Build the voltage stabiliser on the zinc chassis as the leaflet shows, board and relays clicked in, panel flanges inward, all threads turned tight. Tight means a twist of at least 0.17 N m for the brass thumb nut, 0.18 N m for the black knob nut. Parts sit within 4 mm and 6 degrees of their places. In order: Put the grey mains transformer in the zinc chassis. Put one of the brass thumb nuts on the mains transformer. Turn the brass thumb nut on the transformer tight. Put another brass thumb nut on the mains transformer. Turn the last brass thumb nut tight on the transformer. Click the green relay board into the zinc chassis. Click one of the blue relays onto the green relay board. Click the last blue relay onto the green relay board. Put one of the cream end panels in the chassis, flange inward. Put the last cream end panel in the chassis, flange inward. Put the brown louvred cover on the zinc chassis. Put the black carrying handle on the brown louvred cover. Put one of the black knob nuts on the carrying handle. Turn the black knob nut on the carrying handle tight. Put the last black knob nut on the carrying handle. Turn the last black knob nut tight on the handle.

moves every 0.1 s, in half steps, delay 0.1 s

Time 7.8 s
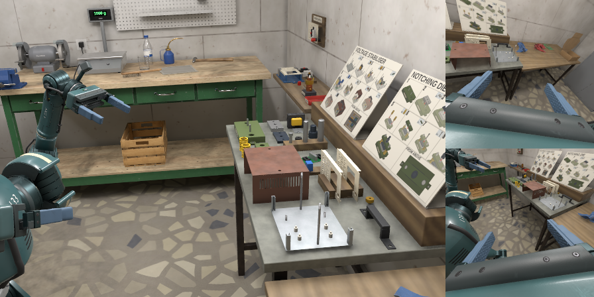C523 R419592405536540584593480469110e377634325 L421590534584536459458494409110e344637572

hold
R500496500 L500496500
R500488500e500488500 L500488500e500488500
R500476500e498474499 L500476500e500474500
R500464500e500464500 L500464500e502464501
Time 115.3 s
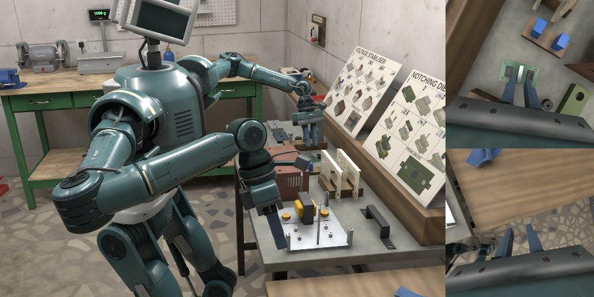C523 R523621420528594480499479402027e439587403 L578659623512594469407501464018e502585662

L504536488
L504524493
L503512495
L501506498
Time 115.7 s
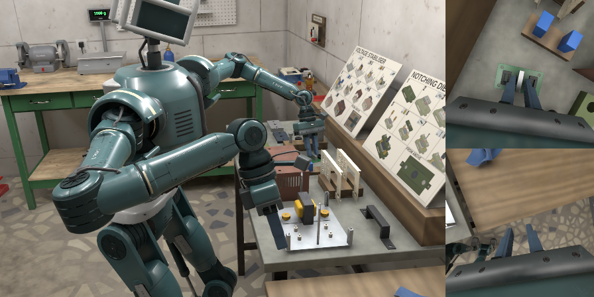C523 R523621420528594480499479402027e439587403 L578666620513594469407501464018e506586660

hold
hold
L498504499500500500482
hold
hold
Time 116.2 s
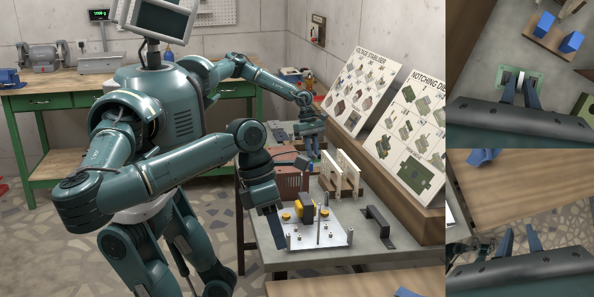C523 R522621419528594480499479402027e439587403 L579667620514594469407502464019e506586660

hold
hold
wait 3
L499488502
L499466502
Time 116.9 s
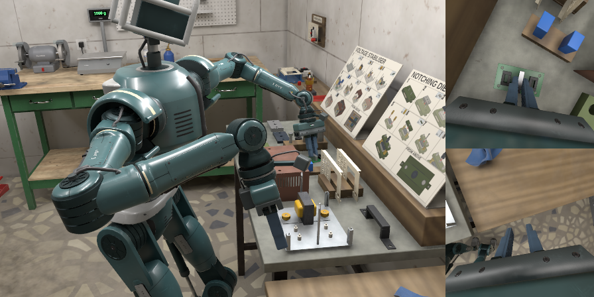C523 R522621419528594480499479402027e439587403 L579667620514594469407502464009e506586660

L502430501
L501404498
L500390491
L498390481
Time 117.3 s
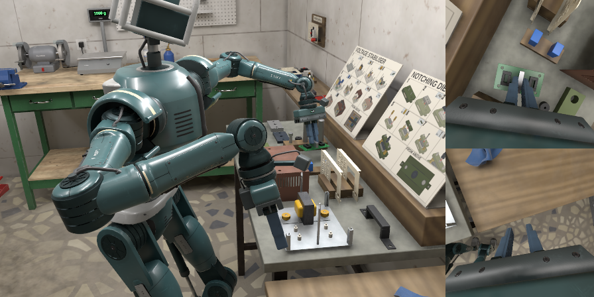C523 R523621420528594480499479402027e439587403 L579653620514594469407501464009e502585662

L493406461502502501500
L488426436
L485452411500504500500
L482476394499506502500e539482482
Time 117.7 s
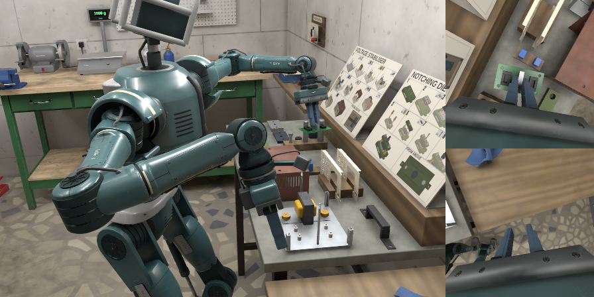C523 R523621420528594480499479402027e439587403 L577631609513594469407501465009e503584661

Re499494497 L479492386499506502500e545474478
L478498385498506499500e549472471
L476498384498504499500
L478500385500504500500
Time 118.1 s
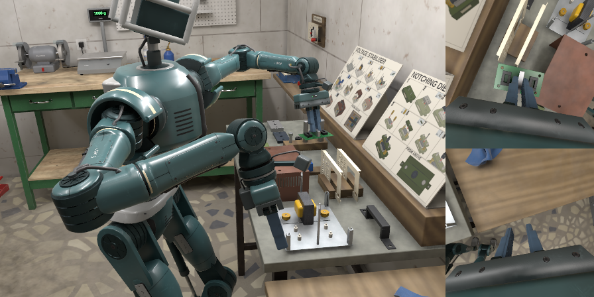C523 R523622420528594480499479402027e439586403 L573630584511594469405501469009e512579657

L478500385499506502500
L478500385499506502500
L478500385498504499500e565468430
L478500385498504499500
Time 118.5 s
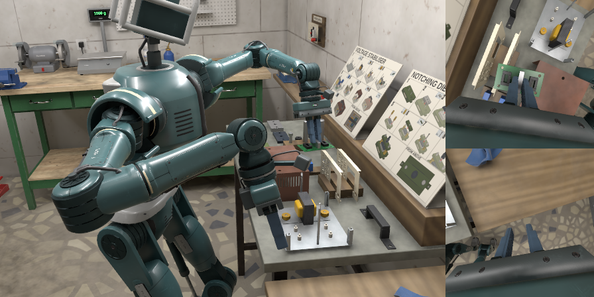C523 R523621420528594480499479402027e439586403 L568629562509594468404500472009e527574645

L479498386498506499500
L479498386500506500500
L480500384500506500500
L480500384e543482398
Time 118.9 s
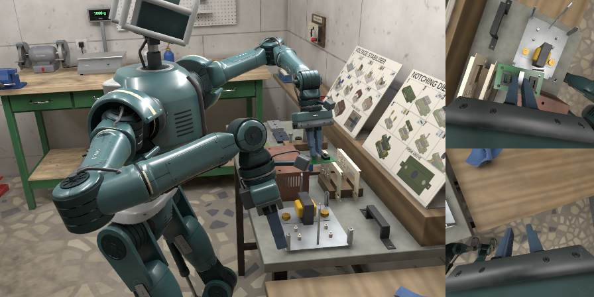C523 R523621420528594480499479402027e439587403 L564630537508594468403500476009e540568627

L479500386498504499500e534482394
L480502389498506499500e526490392
L480512393
L483526401498504499500
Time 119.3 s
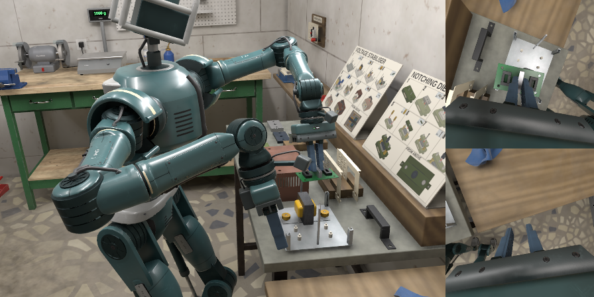C523 R523621420528594480499479402027e439586403 L559630512507594468402500479009e548565604

L486550426500504500500
L491570453
L496582478
L499582493498500499500
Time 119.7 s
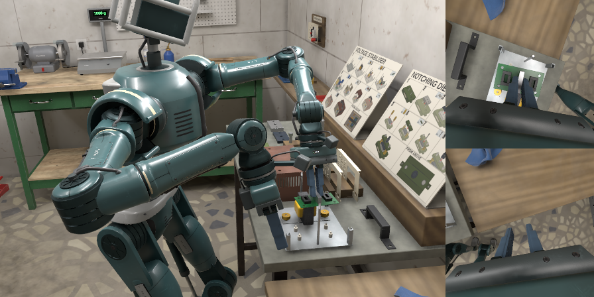C523 R523621419528594480499479402027e439587403 L556642494506594468402500482009e550570586

L500568500
L500548500e502522492
L500528500e500508491
L500514500
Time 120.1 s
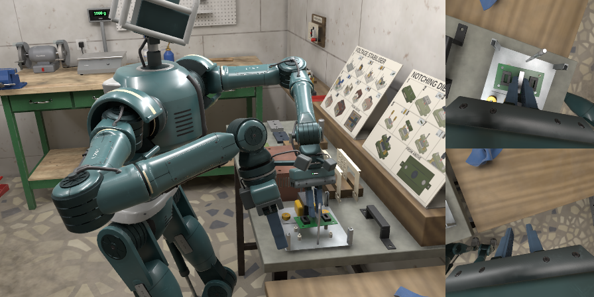C523 R523621420528594480499479402027e439586403 L555655494507594467402500481009e551578583

L499508502
hold
L500502500
hold
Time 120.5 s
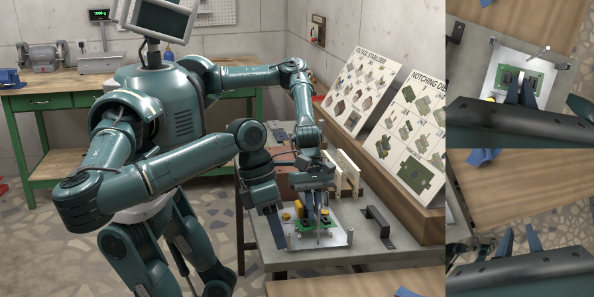C523 R523621420528594480499479402027e439587403 L555657494507594467402500481009e551578582

hold
hold
L496498498500506500500
L494498495500512500500
L495498493498512499500
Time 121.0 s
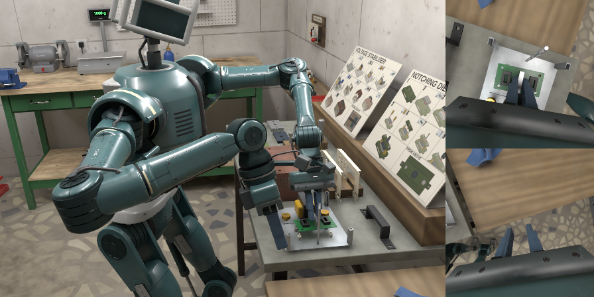C523 R523621420528594480499479402027e439586403 L555657494506594467401500483009e551579582

L494498495498512499500
L495498497
hold
hold
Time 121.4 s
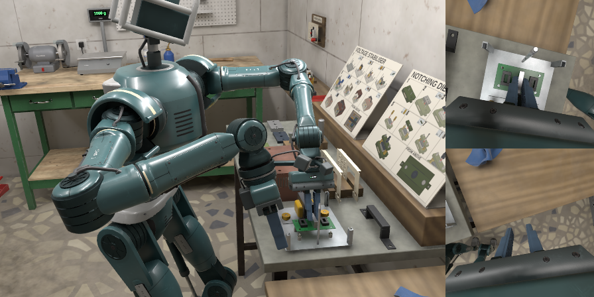C523 R523621420528594480499479402027e439586403 L554657492504594466400501491009e551579582

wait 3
L500502500
L500504500
L500508500
L500510500
L500510500
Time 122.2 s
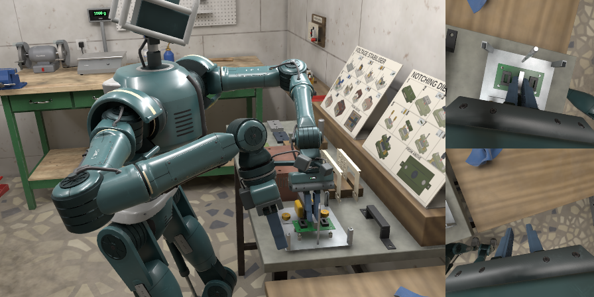C523 R523621420528594480499479402027e439586403 L554658492504594466400501491009e551580582

L500510500
L498510499
L498510499
L500510500
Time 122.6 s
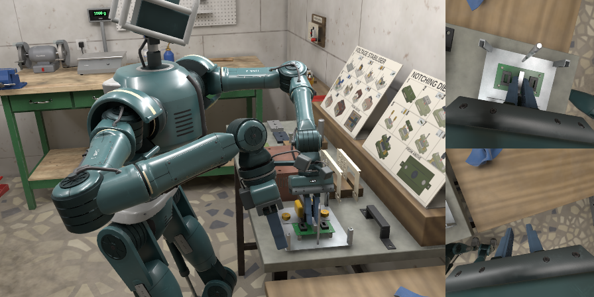C523 R523621420528594480499479402027e439587403 L554660492504594466400501491009e551581581

L500510500
L500510500
L500514500502500501500
L500518500
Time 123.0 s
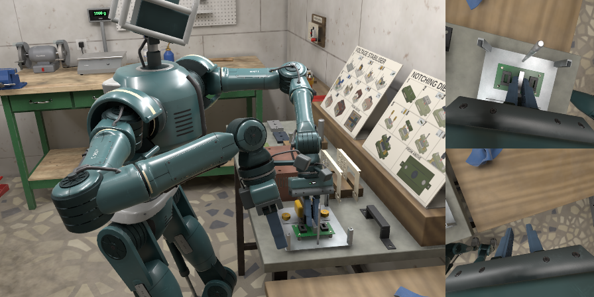C523 R522621420528594480499479402027e439586403 L554661492504594466400501491009e551582581

L500524500
L500528500
L500532500
L500536500
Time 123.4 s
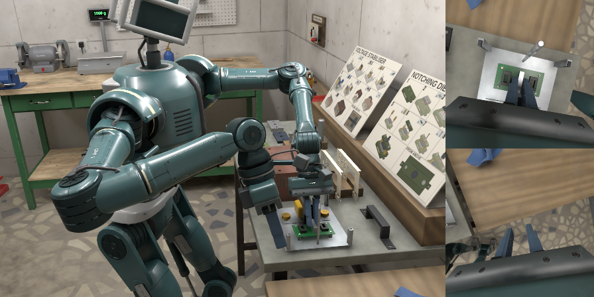C523 R522621420528594480499479402027e439586403 L554661492504594465400501491009e551582581

L500540500
L500544500
L504504497500500500500
L502502496502500501500
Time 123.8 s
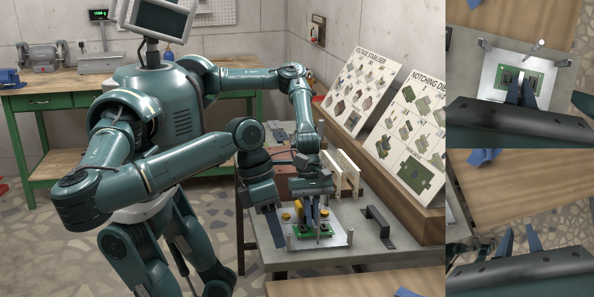C523 R522621420528594480499479402027e439586403 L554661492504594465400501491009e551582581

hold
L502502496
R501502498
hold
L500500500500500500500
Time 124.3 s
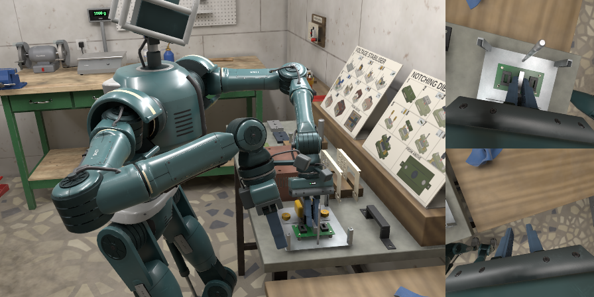C523 R523621420528594480500479402027e439587403 L554661492504594466400501491009e551582581

hold
hold
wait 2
L501500498500500500510
L500500500500500500508
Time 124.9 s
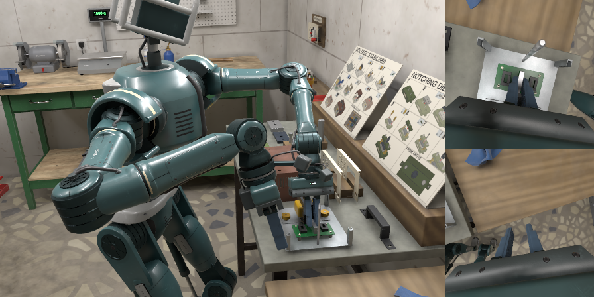C523 R523621419528594480499479402027e439587403 L554661492504594465400500491009e551582582

hold
hold
L500496500
L501488498
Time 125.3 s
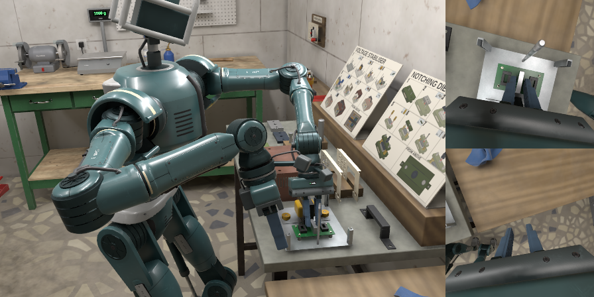C523 R523621419528594480499479402027e439587403 L554661492504594465400500491017e551582582

L499468497503500499500
L500440500
L502416505
L505402516
